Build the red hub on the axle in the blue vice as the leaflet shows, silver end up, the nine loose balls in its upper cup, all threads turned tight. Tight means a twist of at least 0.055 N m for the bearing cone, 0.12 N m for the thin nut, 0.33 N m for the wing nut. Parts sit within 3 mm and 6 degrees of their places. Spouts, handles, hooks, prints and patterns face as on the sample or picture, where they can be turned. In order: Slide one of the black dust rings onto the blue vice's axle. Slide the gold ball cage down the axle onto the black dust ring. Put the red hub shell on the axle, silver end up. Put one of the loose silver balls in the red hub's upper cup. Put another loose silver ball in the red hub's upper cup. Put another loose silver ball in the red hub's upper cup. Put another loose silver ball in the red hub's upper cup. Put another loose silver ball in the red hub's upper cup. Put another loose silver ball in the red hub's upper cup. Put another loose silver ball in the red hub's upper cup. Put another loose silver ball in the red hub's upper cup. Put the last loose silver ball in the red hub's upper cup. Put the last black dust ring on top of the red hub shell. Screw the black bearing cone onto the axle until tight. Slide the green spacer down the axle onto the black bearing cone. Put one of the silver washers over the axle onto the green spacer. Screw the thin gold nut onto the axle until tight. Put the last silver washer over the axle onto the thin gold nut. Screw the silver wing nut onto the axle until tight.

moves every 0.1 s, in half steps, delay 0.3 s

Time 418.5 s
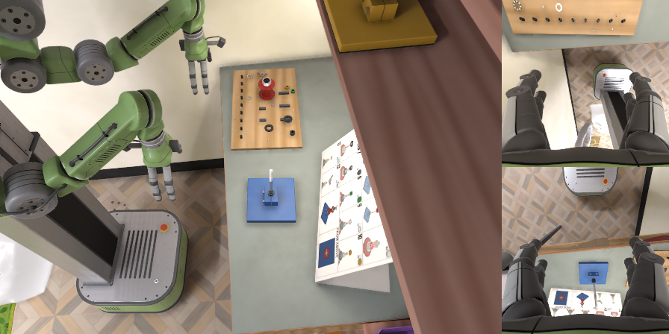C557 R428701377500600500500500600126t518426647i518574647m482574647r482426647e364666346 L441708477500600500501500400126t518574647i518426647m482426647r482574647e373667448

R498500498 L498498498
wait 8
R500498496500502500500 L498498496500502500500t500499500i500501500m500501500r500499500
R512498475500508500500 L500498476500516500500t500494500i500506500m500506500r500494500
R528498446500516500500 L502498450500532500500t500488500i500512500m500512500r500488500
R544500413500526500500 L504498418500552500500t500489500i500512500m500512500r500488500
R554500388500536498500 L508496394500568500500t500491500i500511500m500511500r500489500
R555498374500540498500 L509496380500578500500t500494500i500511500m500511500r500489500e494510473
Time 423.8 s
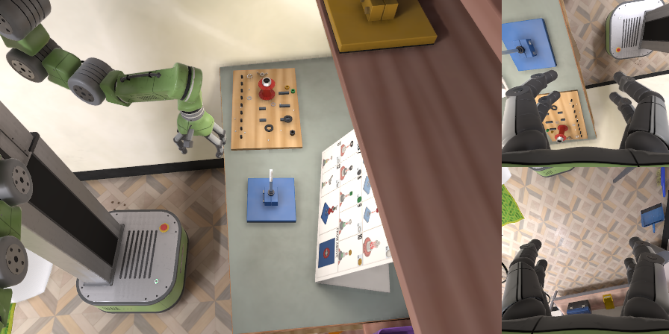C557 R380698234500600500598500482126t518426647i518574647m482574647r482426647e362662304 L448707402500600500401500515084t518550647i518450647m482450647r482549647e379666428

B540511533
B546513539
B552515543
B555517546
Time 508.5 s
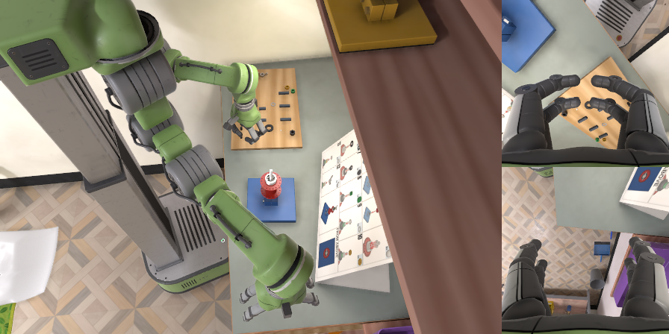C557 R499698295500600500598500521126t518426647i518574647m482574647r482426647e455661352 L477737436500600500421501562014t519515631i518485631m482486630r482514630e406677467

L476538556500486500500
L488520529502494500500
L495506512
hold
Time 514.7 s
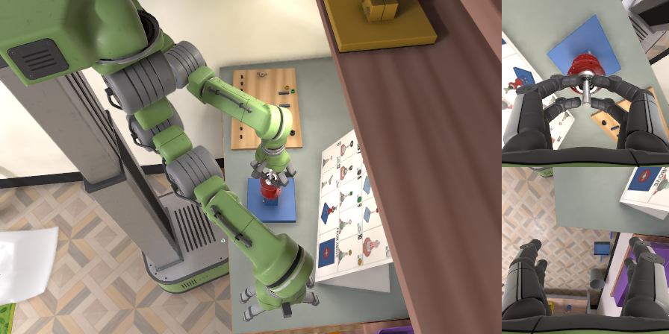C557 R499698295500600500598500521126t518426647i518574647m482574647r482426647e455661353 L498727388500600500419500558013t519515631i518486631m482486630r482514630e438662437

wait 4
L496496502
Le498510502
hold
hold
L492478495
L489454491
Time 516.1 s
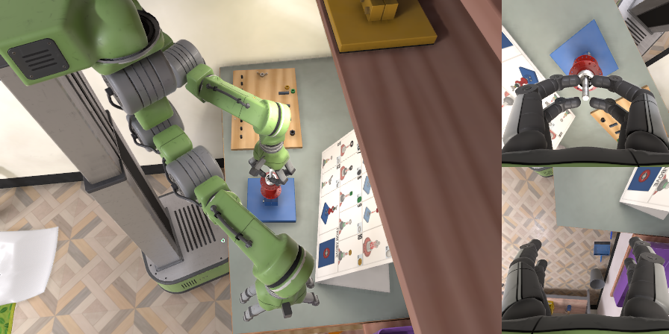C557 R499698295500600500598500521126t518426647i518574647m482574647r482426647e455661353 L497721387500600500419500558013t519515630i518485631m482486630r482514630e437660437

L473516600506494496500
L467522620510492495500
L467528626512490495500
L467532624513488493500
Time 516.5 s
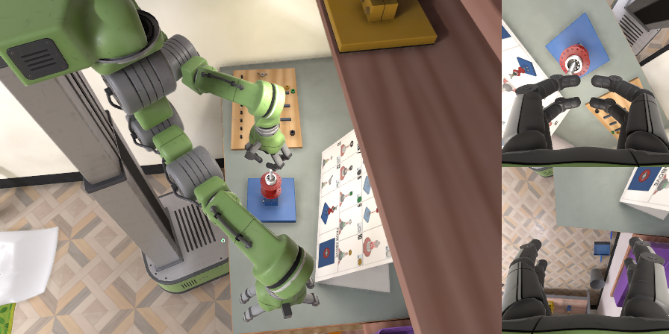C557 R499698295500600500598500521126t518426647i518574647m482574647r482426647e455661353 L495714394501600501418501558013t519515630i518485631m482486630r482514630e433660442

Re502500498 L467538622515486493500e438540558
L467544622515486493500
L469548622517486493500
L469550620517488493500
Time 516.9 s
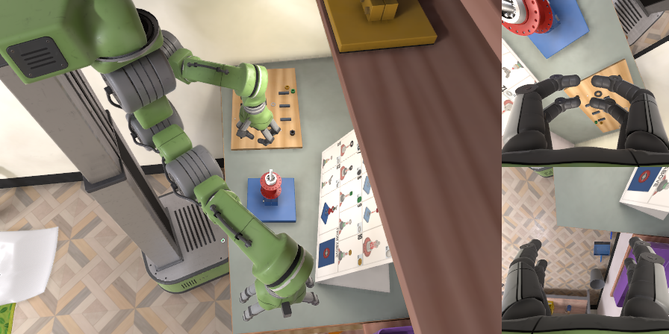C557 R499698295500600500598500521126t518426647i518574647m482574647r482426647e455661352 L487721423506599509414501551013t519515630i518485631m482486630r482514630e420668456

L467556618517488493500
L467558618517486493500
L470558614517488493500
L470560614514488495500
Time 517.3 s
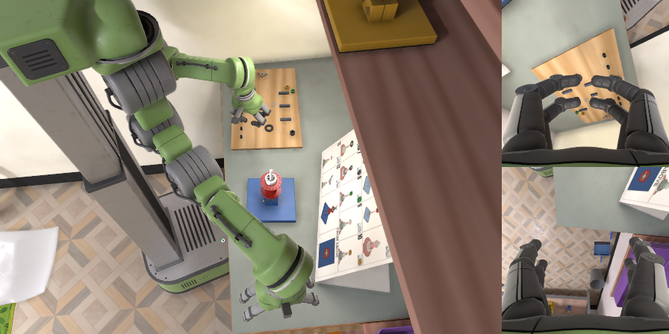C557 R499698295500600500598500521126t518426647i518574647m482574647r482426647e455661352 L481731449510598520410500543013t519515630i518485631m482486630r482514630e406675467

L470562612512490495500
L472560606512492495500
L478546583508494497500
L484532557
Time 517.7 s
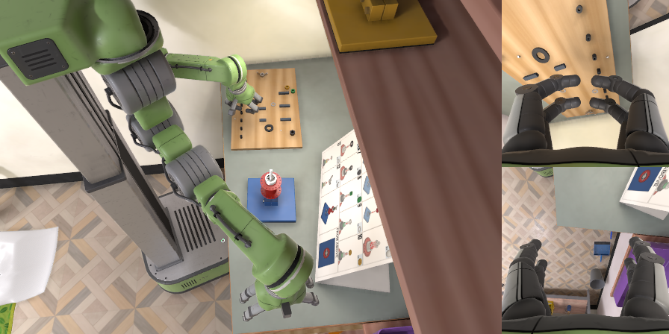C557 R499698295500600500598500521126t518426647i518574647m482574647r482426647e455661352 L475743473511595530406500534013t519515630i518485631m482486630r482514630e394681473

L492518531504500498500
hold
hold
hold
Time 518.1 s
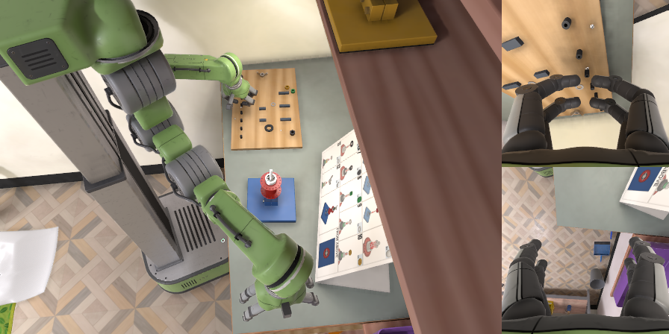C557 R499698295500600500598500521126t518426647i518574647m482574647r482426647e455661352 L471752489511593535405500531013t519515630i518485631m482486630r482514630e388684473

hold
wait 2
L500500502
hold
hold
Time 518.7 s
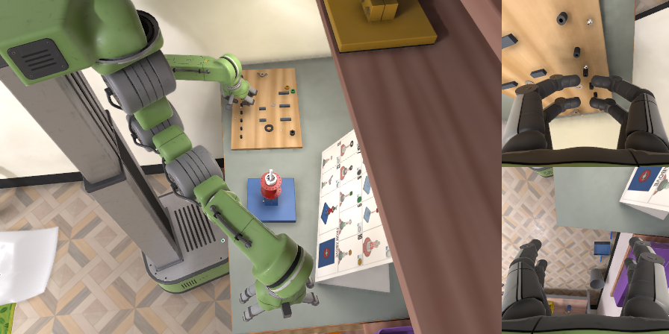C557 R499698295500600500598500521126t518426647i518574647m482574647r482426647e455661352 L471752489512593536405500531013t519515630i518485631m482486630r482514630e387684473

hold
L498518502
L498532502t500497500i500504499m500503500r500498500
L498532502t500495500i500506499m500505500r500495500
L498522502
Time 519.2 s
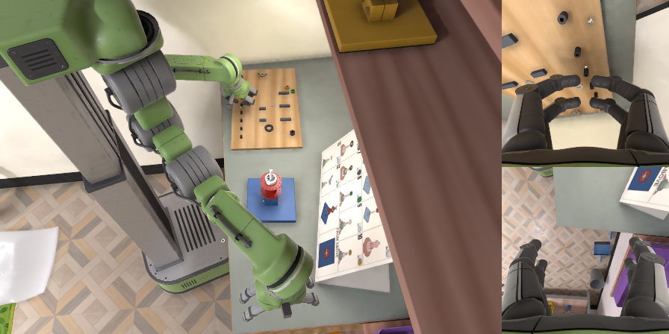C557 R499698295500600500598500521126t518426647i518574647m482574647r482426647e455661352 L471753489512593536405500531013t519515630i518485631m482486630r482514630e387684473

L498512502t500496500i500505500m500505500r500495500
Lt500497500i500505500m500505500r500495500
L498500500t500497500i500505500m500505500r500495500
Lt500501500i500501500m500502500r500498500
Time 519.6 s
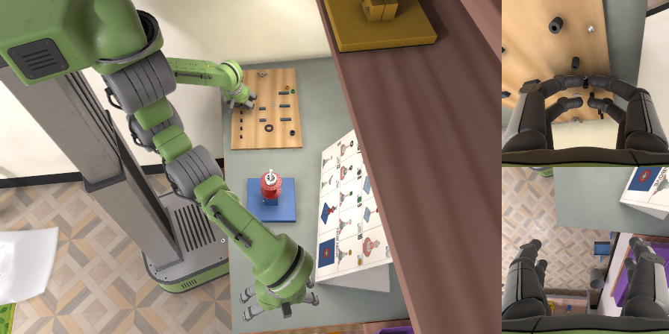C557 R499698295500600500598500521126t518426647i518574647m482574647r482426647e455661352 L471759490511593536405500531004t519510630i518491630m482490630r482510630e388686473

Lt500499498i500503497m500502498r500498498
Li500503497
L498496500t500497499i500504498m500503498r500497498
L501480492
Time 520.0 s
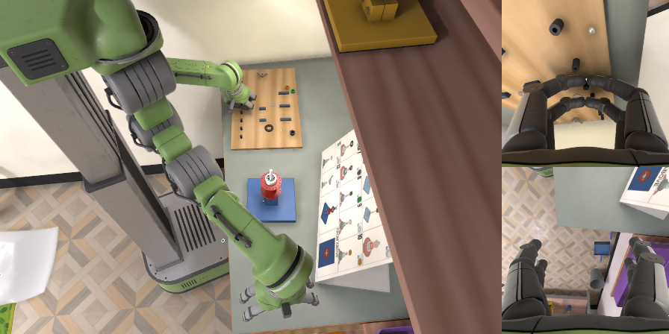C557 R499698295500600500598500521126t518426647i518574647m482574647r482426647e455661352 L471759490512593536405500531001t519509631i518493631m482493631r482507631e388686473

L504460478498498500500
L512442451496496502500
L518430421492492503500
L523424403490490503500
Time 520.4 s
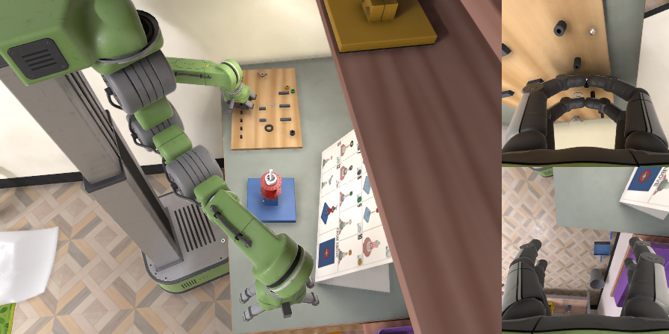C557 R499698295500600500598500521126t518426647i518574647m482574647r482426647e455661352 L471758489512593536405500531001t519509631i518493631m482494630r482507630e388686473

L525422400488490503500
L526422398488488503500
L526424398486486505500
L526424396484486505500
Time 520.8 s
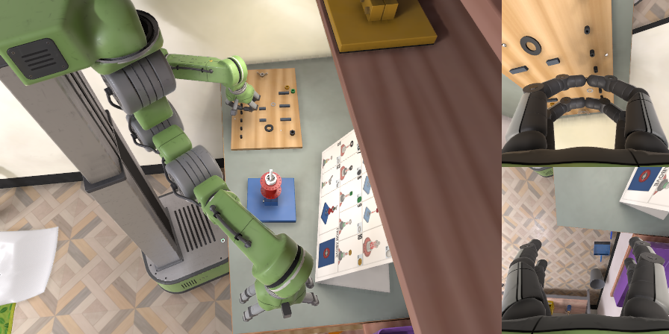C557 R499698295500600500598500521126t518426647i518574647m482574647r482426647e455661352 L475744474509594532404500526000t519509631i518493631m482494630r482507630e394681473

L526426394484486503500e563458462
L524428393484486503500e563466458
L526432392484486503500e561464454
L526442388484486501500e560460450
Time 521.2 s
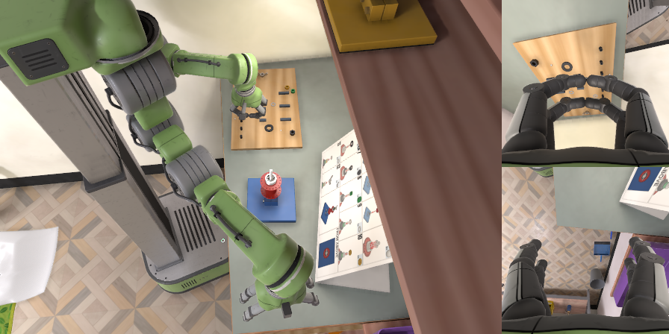C557 R499698295500600500598500521126t518426647i518574647m482574647r482426647e455661352 L481726449504597523401500516000t519509631i518493631m482494630r482507630e407673467

L527452384484486501500
L527468380486486501500
L527484378486488501500
L527500378486490499500
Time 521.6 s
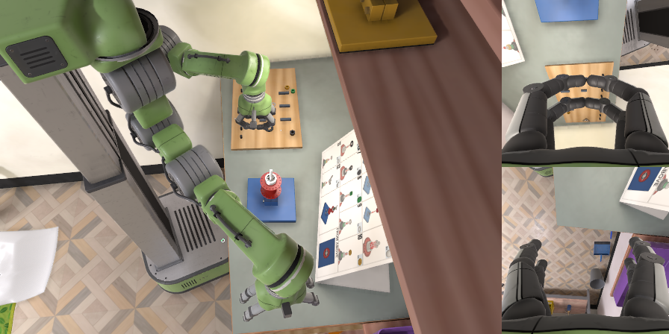C557 R499698295500600500598500521126t518426647i518574647m482574647r482426647e455661352 L487713424501599512400500506000t519509631i518493631m482494630r482507630e420665458

L526512386488490497500
L521518409490494497500
L512518439492496497500
L506512470
